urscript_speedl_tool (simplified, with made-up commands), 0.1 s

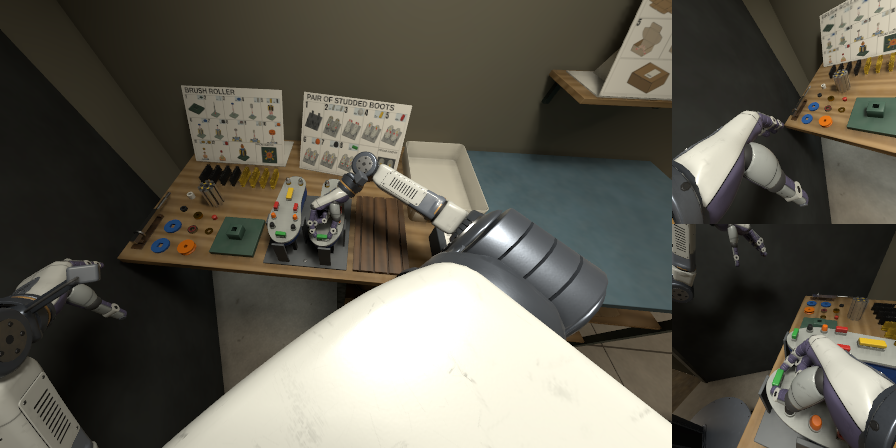R -39 539 353, -9 76 -64, -100 -4 9, 14, tips 16 27 124, 15 67 125, 7 45 63, -10 43 56, -22 42 50. L -437 418 146, -5 98 20, 69 18 -70, 96, tips 15 12 123, 21 -106 124, 4 -106 125, -13 -107 122, -28 -104 102. Base. Head -40 54. Camera 671, 0 81 58, 100 0 0

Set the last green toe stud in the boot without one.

right: speedl(in_tool([0.000, 0.000, 0.000, 0.00, 0.00, 0.00]), a=5)
right: rq_move(209)
right: set_thumb([0.003, -0.024, 0.002])
right: set_index([0.000, 0.028, 0.002])
right: set_middle([0.000, 0.000, 0.000])
right: set_ring([0.000, 0.000, 0.000])
right: set_little([0.000, 0.000, 0.000])
left: speedl(in_tool([0.000, 0.000, 0.000, 0.00, 0.00, 0.00]), a=5)
left: rq_move(0)
left: set_thumb([0.000, 0.000, 0.000])
left: set_index([0.000, 0.000, 0.000])
left: set_middle([0.000, 0.000, 0.000])
left: set_ring([0.000, 0.000, 0.000])
left: set_little([0.000, 0.000, 0.000])
set_base([0.000, 0.000, 0.00])
set_head([0.00, 0.00])
